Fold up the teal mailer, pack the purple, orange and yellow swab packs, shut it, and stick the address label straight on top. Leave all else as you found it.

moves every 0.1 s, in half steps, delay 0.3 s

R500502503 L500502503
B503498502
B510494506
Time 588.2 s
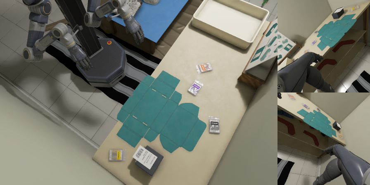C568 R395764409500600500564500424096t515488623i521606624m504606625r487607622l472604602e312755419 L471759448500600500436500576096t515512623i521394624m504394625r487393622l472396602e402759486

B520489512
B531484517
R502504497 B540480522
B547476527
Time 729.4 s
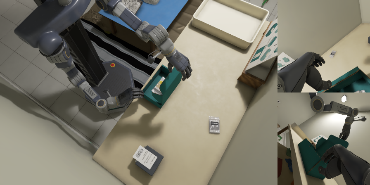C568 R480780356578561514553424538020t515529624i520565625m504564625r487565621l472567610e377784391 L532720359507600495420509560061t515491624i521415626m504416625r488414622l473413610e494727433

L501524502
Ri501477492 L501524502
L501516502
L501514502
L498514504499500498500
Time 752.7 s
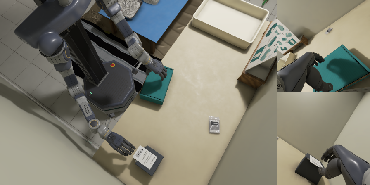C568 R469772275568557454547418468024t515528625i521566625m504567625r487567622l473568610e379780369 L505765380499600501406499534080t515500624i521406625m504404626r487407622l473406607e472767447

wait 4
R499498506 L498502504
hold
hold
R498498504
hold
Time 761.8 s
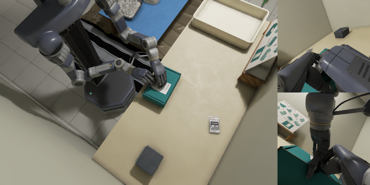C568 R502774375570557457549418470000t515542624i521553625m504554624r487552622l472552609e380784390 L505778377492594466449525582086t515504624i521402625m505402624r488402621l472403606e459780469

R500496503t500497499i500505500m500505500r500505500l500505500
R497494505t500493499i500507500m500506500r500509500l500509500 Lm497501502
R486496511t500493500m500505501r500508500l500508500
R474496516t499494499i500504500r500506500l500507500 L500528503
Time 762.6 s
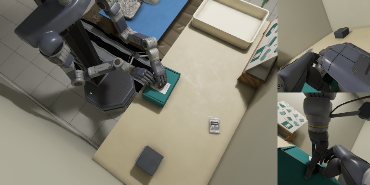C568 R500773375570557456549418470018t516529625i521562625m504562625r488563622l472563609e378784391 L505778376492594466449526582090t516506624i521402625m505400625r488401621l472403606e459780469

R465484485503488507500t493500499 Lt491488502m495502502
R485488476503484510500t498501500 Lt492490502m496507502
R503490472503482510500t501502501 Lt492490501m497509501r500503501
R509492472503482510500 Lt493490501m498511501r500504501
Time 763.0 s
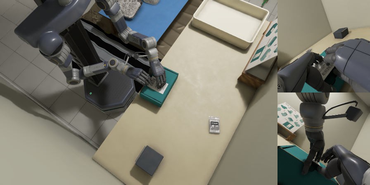C568 R492771375570558458551419471020t516528624i521563625m504563625r488564622l472566609e369783394 L505778376492594466449526582094t519509623i521402625m504398626r488400621l472403606e459780470

R511498476505480509500 L505526503m498512501
R514500479505480509500 Lt493489501m498513501r500505501
R515502477503482510500 Lt493491502i500497500m498511501r500502501l500496498
R518506475504480512500 L504524505t492493502i500496500m499511501r500501501
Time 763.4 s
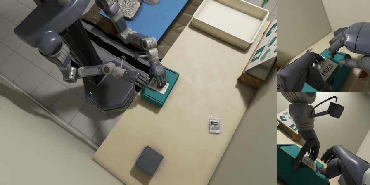C568 R490769370570565469560424476018t515530624i521563625m504563625r488564622l472566609e367783397 L505778376492594466449525582092t517507624i521402625m503396626r487400621l472403606e459780469

R520510471506478513500 L504522505510500510500
R521512472504476512500 L504520505510502510500r501501501
R516522485502484506500 L502518506513502510500m500512501
R507534497 L499514508514502511500m500513501
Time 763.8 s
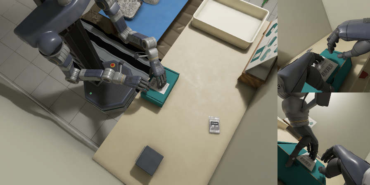C568 R492769364568570481568429483018t515530625i521563625m504563625r488564622l472566609e373783395 L504778376492594466448525582095t515508624i521399625m503396625r487399621l472400605e459780469

R501534504 L490512513516502513500t496492501r500502501
R502522506 L478510518519502513500m500515501
R502518506 L469510522520502515500t499496501r500503501
Rt499494501 L462510526521502516500t503504500m500515501
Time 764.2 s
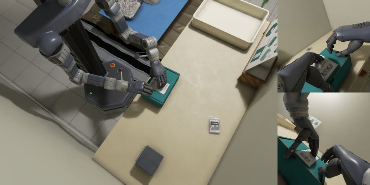C568 R495773359566574490573433489018t515530625i521563625m504563625r488564622l472566609e378784394 L505777377490595470448520583095t513507624i521398625m503395625r488397622l472399604e461779468

Rt499491502 L457510527521502516500t505507499r500503500
Rt499490502 L461510524520502515500
Rt499488503 L482512512519502513500t503504499m500510502
Rt499487503 L507512497514500511500m500508502e534482478
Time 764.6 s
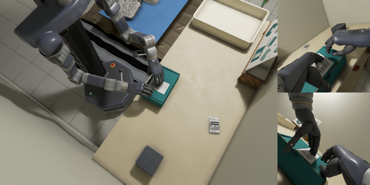C568 R495775359567574490573432489011t516537623i521563625m504563625r488564622l472566609e377784394 L499776380484596479447510584088t510501625i521398625m503399625r488397622l472399604e463778467

Rt499486503 L530514486510500510500m500506502
Rt499485503 L546516481509500508500m500501501r499499500
Rt499484503 L557516475m499494501r497497500
Rt499483503 L558516473508500507500m498489501r497496500
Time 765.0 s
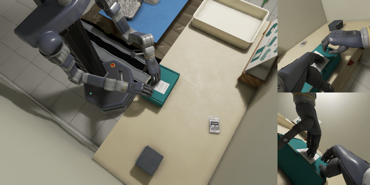C568 R495775359567574490573432489012t516536623i521563625m504563625r488564622l472566609e377784394 L495775382479597487447500585090t515507624i521398625m504407625r488401622l472399604e466777464

Rt499482503 L557516475m498487501r496495500
Rt499481503 L554514474506498508500m498486500r496493500
Rt499480503 L543504480m498485499r496493499
Rt499480503 L528490493m498485499
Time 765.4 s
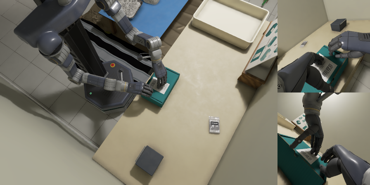C568 R495775359567573490572432489013t515535623i521563625m504563625r488564622l472566609e377784394 L505774376478597489448497585088t515508624i521398625m505411626r490404622l472399604e474771459

R502508506t499479503 L510464515502498499500m498488499
R499496506t498474502i500505500m500505500r500505500l500505500 L496436539495496491500m500499500r501501500
R492472506499500506500t498466500i500512500m500511500r500511500l500511500 L497432569491492486500m501504500r502502500
R479450499501502507500t498468499 L504446594490490485500m501506500
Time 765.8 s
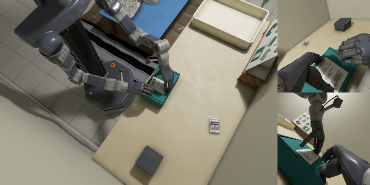C568 R495774359567573490572432489014t516534623i521563625m504563625r488564622l472566609e377784394 L514773372475596491447494585095t515508624i521398625m503397626r485396621l472399604e480766455

R456438484502506512500t499478498 L513462608490490485500
R432436470504510517500t500506500 L518472611490492485500
R417448462504512520500t501518501 L522476613489492483500
R413462457502510519500t501519501 L521478612489492483500
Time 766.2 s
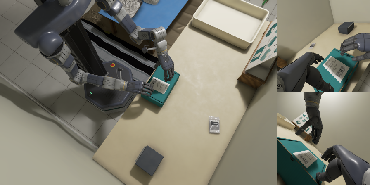C568 R493768359565575490574434488053t514505625i521572625m504572625r488573622l472575610e379784393 L514760384485598485443504582095t515508624i521398625m503397625r487397621l472399604e479768460

R423472462503508516500t501511500 L519482600491494486500
R438478471503508513500 L516486583494494489500
R466488484502504509500 L509494549
R489498496 L505500519499500498500
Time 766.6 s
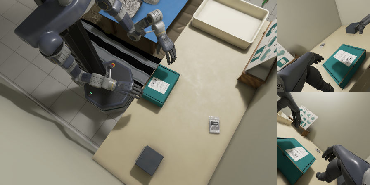C568 R476757350554583488581444481045t515514625i521575625m504574625r488575622l472576609e384784391 L519753407499597476439519577094t515508624i521398625m504399625r487398621l472399604e474774470

hold
hold
hold
hold
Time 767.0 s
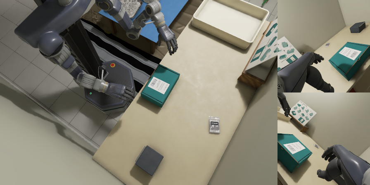C568 R467754345549586487583450478041t515519625i521575625m504574625r488575622l472576609e387783389 L521751418505596473438524574094t515508624i521398625m504399625r487398621l472399604e472775474

hold
L500502503
hold
hold
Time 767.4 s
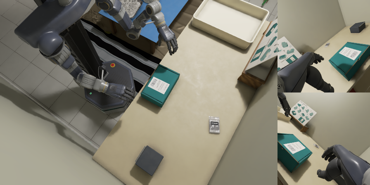C568 R467754345548587487584450478041t515519625i521575625m504574625r488575622l472576609e387783389 L521751418504596473438524575094t515508624i521398625m504399625r487398621l472399604e472775474

hold
hold
hold
hold
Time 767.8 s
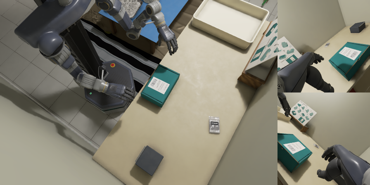C568 R467754345548587487584450478041t515519625i521575625m504574625r488575622l472576609e387783389 L521751418504596473438524575094t515508624i521398625m504399625r487398621l472399604e472775474

done
